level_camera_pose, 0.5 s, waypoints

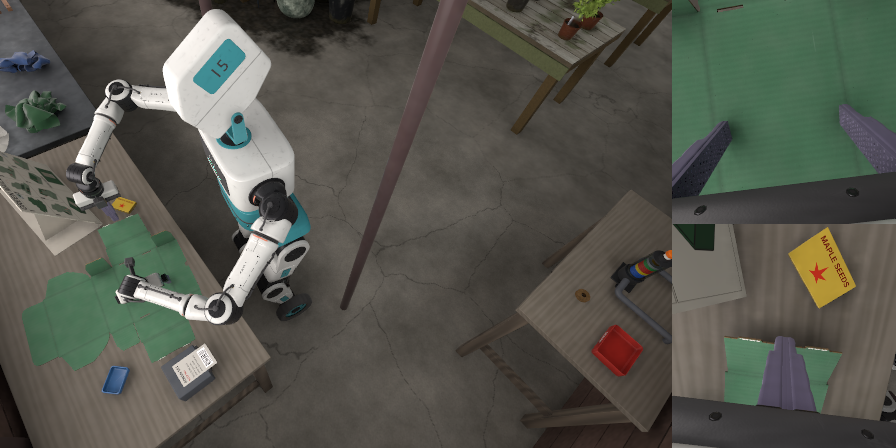R -725 1256 737, 0 100 0, 84 0 54, 0. L -550 1311 475, -20 93 32, 84 0 53, 126. Base. Camera 1329, 8 85 51, 100 -10 0
R319814434500600500584500554000 L362828369480593532584500553126 B500500500

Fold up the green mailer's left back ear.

R331807414500600500584500554000 L363833370480593531584500554126
